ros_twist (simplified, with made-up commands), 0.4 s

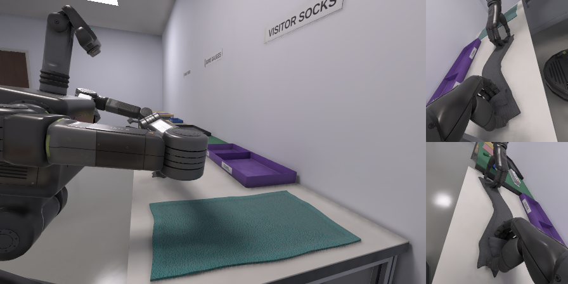R 356 145 841, 2 5 -100, 40 92 5, 53, tips 15 13 125, 21 80 125, 4 81 125, -13 80 122, -28 83 109. L 335 440 841, 2 -5 -100, -53 85 -5, 53, tips 15 -13 124, 21 -81 126, 4 -80 126, -13 -81 121, -28 -83 110. Base. Camera 321 -695 1109, 28 94 -18, 96 -28 4

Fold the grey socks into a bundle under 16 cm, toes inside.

right_twist: {linear: {x: -0.006, y: -0.014, z: 0.000}, angular: {x: 0.02, y: -0.01, z: 0.00}}
right_gripper: {position: 0.053}
right_thumb: {thumb_x: 0.000, thumb_y: 0.000, thumb_z: 0.000}
right_index: {index_x: 0.000, index_y: 0.000, index_z: 0.000}
right_middle: {middle_x: 0.000, middle_y: 0.000, middle_z: 0.000}
right_ring: {ring_x: 0.000, ring_y: 0.000, ring_z: 0.000}
right_little: {little_x: 0.000, little_y: 0.000, little_z: 0.000}
left_twist: {linear: {x: -0.008, y: 0.013, z: 0.002}, angular: {x: -0.02, y: -0.02, z: 0.00}}
left_gripper: {position: 0.053}
left_thumb: {thumb_x: 0.000, thumb_y: 0.000, thumb_z: 0.000}
left_index: {index_x: 0.000, index_y: 0.000, index_z: 0.000}
left_middle: {middle_x: 0.000, middle_y: 0.000, middle_z: 0.000}
left_ring: {ring_x: 0.000, ring_y: 0.000, ring_z: 0.000}
left_little: {little_x: 0.000, little_y: 0.000, little_z: 0.000}
cmd_vel: {linear: {x: 0.000, y: 0.000}, angular: {z: 0.000}}
